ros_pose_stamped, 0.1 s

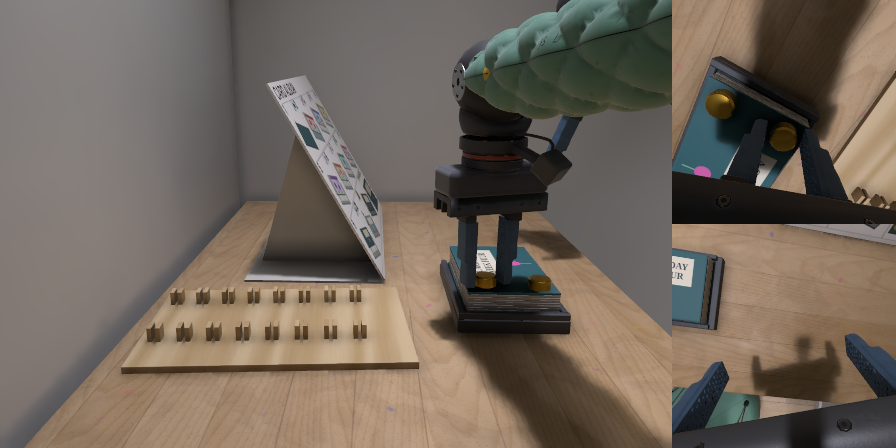R 505 -281 963, 34 -3 -94, 34 -93 15, 110. L 608 -4 862, 0 0 -100, 96 29 0, 32. Base. Camera 732 635 1092, 6 -96 -26, -100 -6 -1
right_pose: {position: {x: 0.5053, y: -0.2808, z: 0.9635}, orientation: {x: 0.967, y: 0.185, z: 0.166, w: 0.046}}
right_gripper: {position: 0.1098}
left_pose: {position: {x: 0.6085, y: -0.0042, z: 0.8619}, orientation: {x: -0.597, y: -0.802, z: 0.000, w: 0.001}}
left_gripper: {position: 0.0323}
base: {forward: 0.0000, left: 0.0000, turn_left: 0.000}

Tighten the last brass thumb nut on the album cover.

right_pose: {position: {x: 0.5052, y: -0.2809, z: 0.9634}, orientation: {x: 0.967, y: 0.185, z: 0.166, w: 0.047}}
left_pose: {position: {x: 0.6085, y: -0.0045, z: 0.8620}, orientation: {x: -0.398, y: -0.917, z: 0.001, w: 0.002}}
